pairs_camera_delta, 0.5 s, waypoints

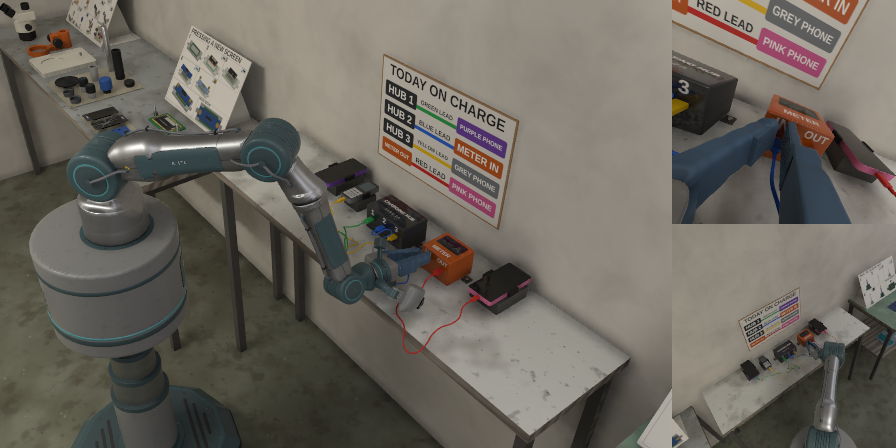R 221 84 1766, 81 -23 53, 58 39 -72, 10. Base. Camera 2024, 1 -80 -59

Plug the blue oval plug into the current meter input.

position x=+7 y=-4 z=+4 rotation rx=+0.1 ry=+0.2 rz=-0.3 grip=-4 | base forward=+0 left=+0 turn_left=+0.0
